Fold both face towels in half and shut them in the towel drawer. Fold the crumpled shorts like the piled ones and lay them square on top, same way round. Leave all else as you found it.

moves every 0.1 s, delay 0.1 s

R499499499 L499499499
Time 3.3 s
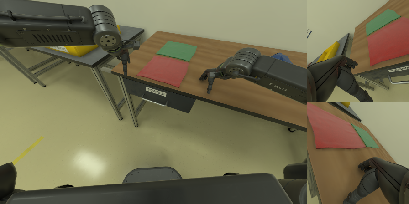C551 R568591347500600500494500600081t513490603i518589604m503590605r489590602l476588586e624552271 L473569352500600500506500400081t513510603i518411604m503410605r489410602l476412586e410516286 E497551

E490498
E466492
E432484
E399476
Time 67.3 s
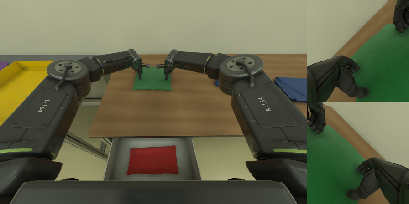C552 R525614395500600500502500600053t513506605i518572606m503572605r490572602l478572593e565550310 L480614397500600500498500400053t513494604i518428605m503428605r489428602l477426592e440554311 E500552

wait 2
R500501498 L500501498
R500502498 L500502498
R500503498 L500502498
R500503499 L500502499
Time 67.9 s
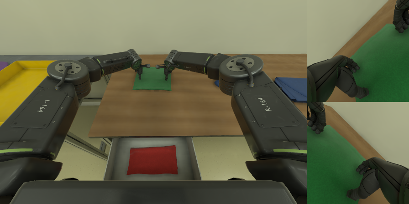C552 R525615395500600500502500600053t513506605i518572606m503572605r490572602l478572593e565550310 L480615397500600500498500400053t513494604i518428605m503428605r489428602l477426592e440554311 E500552

R500502499 L500502499
R500502498
R500502498
R500503498 L500501498
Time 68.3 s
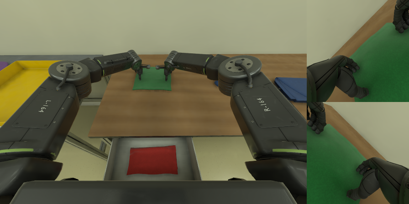C552 R525616395500600500502500600053t513506605i518572606m503572605r490572602l478572593e565551310 L480616397500600500498500400053t513494604i518428605m503428605r489428602l477426592e440555311 E500552

R500503499 L500502498
hold
hold
Lm500501500
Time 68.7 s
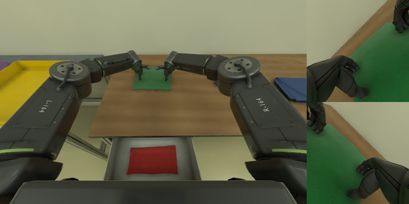C552 R525616395500600500502500600053t513507605i518572605m503572605r490572602l478572593e565551311 L480616397500600500498500400053t513493604i518428605m503427605r489428602l477426592e440555311 E500552

hold
Rm501500501 Lm501501500
hold
Rt500503500i500498500m500497501r500497500l499501499 Lt500497500i500504500m500503500r500503500l500502500
Rt500505500i500496500m500495500r500495500l499499499 L500502499t500494500i500506500m500505500r500505500l500504500
Rm500495500l499499499
Rt500505500i500496500m500495500r500495500l499501499 Lt500495500i500505500m500505500r500505500l500503500
Rt500505500i500495500m500495500r500495500l499502498 Lt500495500i500505500m500505500r500505500l500503500
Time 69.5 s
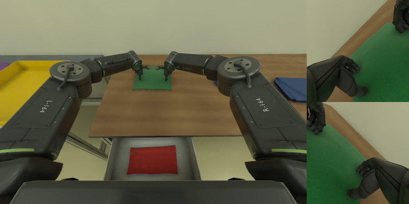C552 R525616396500600501502499600048t513509605i518570605m503569605r490568602l477569593e565551311 L480616397500600500498500400046t512490604i518432605m503431605r490432602l477430592e441555311 E500552

Ri500495500m500495500r500495500 Lm500505500r500505500l500504500
Rt500505500i500495500m500495500r500495500l500507498 Lt500495500i500505500m500505500r500505500
Ri500495500m500495500r500495500 Li500504500m500505500r500505500l500503500
Rt500505500i500495500m500495500r500495500 L499502499t500495500i500504500m500504500r500505500l500504500
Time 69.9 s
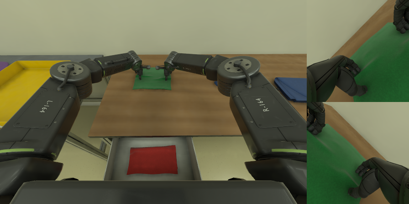C551 R525616396500600501502499600040t513512605i518566606m503564605r490563602l477571592e564551311 L480616397500600500498500400039t512487604i518436605m503436605r490437602l477434592e441555311 E500552

Ri500494500m500495500r500495500 Li500504500m500504500r500505500
Rt500505500i500494500m500495500r500495500 Lt500495500i500504500m500504500r500505500l500503500
Rt500505500i500494500m500495500r500495500 Lt500495500i500504500m500504500r500505500l500504500
Rt500505500i500494500m500495500r500495500 Lt500495500i500504500m500504500r500505500l500504500
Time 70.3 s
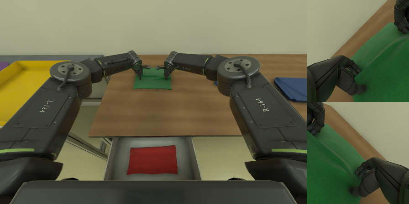C551 R525616396500600500502500600032t513515605i518560606m503559605r490557602l477576591e564551311 L480616397500600500498500400031t512485604i518441605m504441605r490444602l477438592e441555311 E500552

Rt500505500i500494500m500495500r500495500 Lt500495500i500504500m500504500r500505500l500504500
Rt500505500i500493500m500495500r500495500 Lt500494500i500504500m500504500r500505500l500505500
Rt500505500i500493500m500495500r500495500 Li500505500m500504500r500506500l500505500
Rt500506499i500493499m500495500r500495500 Lt501494500i500505500m500504500r500506500l500506500
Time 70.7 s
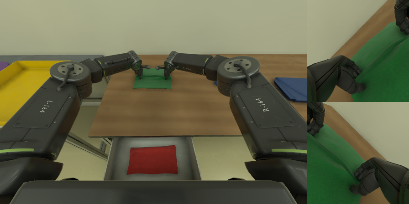C551 R525616396500600500502500600022t513519605i518554606m503553605r490551602l477576591e564551311 L480616397500600500498500400023t512481605i518445605m504445605r490449602l477442592e441555311 E500552

Rt500506499i500492499m500495500r500495500 Lt501494500i500505500m500504501r500506500l500506500
Ri500493499m500495500r499495500 Lt500493500i500505500m500504501r500506500l500506500
Rt500504500m500495500r499495500 Lt500493499i500505500m500505500r500506500l500506500
Rt500504500i500494499m500495500r500494500 L499502499t500492500i500506500m500506500r500506499l500506500
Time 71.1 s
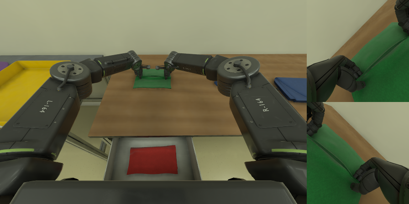C551 R525616396500600500502500600010t513524604i518546606m503547605r490545602l477576591e564552311 L480616397500600500498500400014t512477605i518450605m504450606r489456603l477450592e441555311 E500552

Rm500495500r500495500 Lt500492500i500506500m500506500l500506500
Rt500506500i500494499m500495500 Lt500492499i500506499m500505499l500506499
R500502498t500507500m500494500 L500502499t500497498i500508498m500506499l500505499
Rt500503499m500496499 Lm500506499
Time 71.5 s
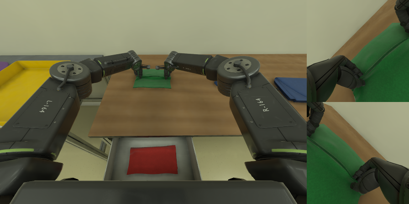C551 R525616396500600500502500600007t513524605i518544606m503543606r489539603l477576591e564552311 L480616397500600500498500400006t513474606i518454606m503455606r489461602l477457592e440555311 E500552

Rt501517495i499491497m500494497l500499500 Li500503499
Rt503529488i498484493m501491495l500498501 Lt501487497i499504498m500501498
Rt505538482i497480490m501489494l500498501 Lt502474492i498510496m500503497
R501502499l500498501 Lt504464484i498516492m501507495
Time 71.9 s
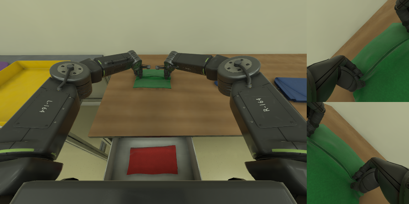C552 R525616395500600500502500600003t512525605i518542605m503541606r489539603l477575592e565551311 L481616397500600500498500400006t513476605i518457606m503459606r489462602l477460591e441555311 E500552

Rl500499500 Lt504463482i498518491
Rm500489494
Lm500509495
R501503499 L499502499t504465482i498519491
